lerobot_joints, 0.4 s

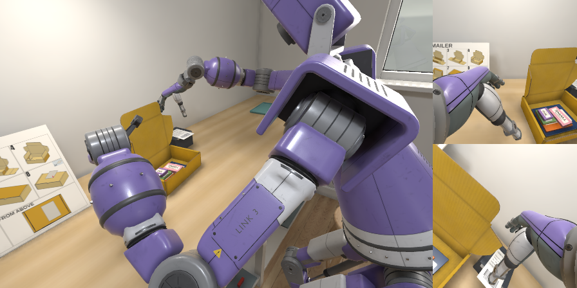R joints 106 36 -65 82 54 -70 32, 678 -157 203, 9 -1 -100, 98 18 9, 96, tips 15 -12 123, 22 108 123, 4 106 125, -13 107 122. L joints 56 47 -10 111 60 -67 42, 567 212 187, 16 -56 -81, -99 -9 -13, 96, tips 15 12 123, 21 -106 124, 4 -106 126, -12 -107 122. Torso joints 402. Base. Camera 55 565 516, 44 -78 -45, -88 -48 -4
{"right_j1.pos": 105.9, "right_j2.pos": 36.2, "right_j3.pos": -65.1, "right_j4.pos": 82.4, "right_j5.pos": 54.1, "right_j6.pos": -70.1, "right_j7.pos": 32.4, "right_grip.pos": 100, "right_thumb_x.pos": 14.9, "right_thumb_y.pos": -12.3, "right_thumb_z.pos": 122.9, "right_index_x.pos": 22.1, "right_index_y.pos": 108.0, "right_index_z.pos": 123.3, "right_middle_x.pos": 3.6, "right_middle_y.pos": 106.4, "right_middle_z.pos": 125.3, "right_ring_x.pos": -12.8, "right_ring_y.pos": 107.2, "right_ring_z.pos": 121.7, "left_j1.pos": 55.8, "left_j2.pos": 46.5, "left_j3.pos": -10.3, "left_j4.pos": 111.3, "left_j5.pos": 59.9, "left_j6.pos": -67.2, "left_j7.pos": 42.3, "left_grip.pos": 100, "left_thumb_x.pos": 15.3, "left_thumb_y.pos": 11.9, "left_thumb_z.pos": 123.0, "left_index_x.pos": 21.2, "left_index_y.pos": -105.7, "left_index_z.pos": 124.2, "left_middle_x.pos": 4.3, "left_middle_y.pos": -106.4, "left_middle_z.pos": 125.6, "left_ring_x.pos": -12.5, "left_ring_y.pos": -106.7, "left_ring_z.pos": 121.8, "t1.pos": 401.9, "forward.pos": 0.0, "left.pos": 0.0, "turn_left.pos": 0.0}

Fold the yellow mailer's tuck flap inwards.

{"right_j1.pos": 113.6, "right_j2.pos": 23.7, "right_j3.pos": -65.8, "right_j4.pos": 86.7, "right_j5.pos": 42.9, "right_j6.pos": -78.4, "right_j7.pos": 49.4, "right_grip.pos": 100, "right_thumb_x.pos": 14.6, "right_thumb_y.pos": -12.0, "right_thumb_z.pos": 123.7, "right_index_x.pos": 21.2, "right_index_y.pos": 105.8, "right_index_z.pos": 124.1, "right_middle_x.pos": 4.4, "right_middle_y.pos": 106.3, "right_middle_z.pos": 125.4, "right_ring_x.pos": -12.0, "right_ring_y.pos": 106.6, "right_ring_z.pos": 121.8, "left_j1.pos": 56.0, "left_j2.pos": 46.5, "left_j3.pos": -10.3, "left_j4.pos": 111.4, "left_j5.pos": 59.9, "left_j6.pos": -67.4, "left_j7.pos": 42.4, "left_grip.pos": 100, "left_thumb_x.pos": 15.4, "left_thumb_y.pos": 12.0, "left_thumb_z.pos": 123.0, "left_index_x.pos": 21.1, "left_index_y.pos": -105.3, "left_index_z.pos": 124.5, "left_middle_x.pos": 4.4, "left_middle_y.pos": -106.6, "left_middle_z.pos": 125.5, "left_ring_x.pos": -12.1, "left_ring_y.pos": -107.3, "left_ring_z.pos": 121.1, "t1.pos": 400.7, "forward.pos": -0.1, "left.pos": -0.2, "turn_left.pos": 0.0}
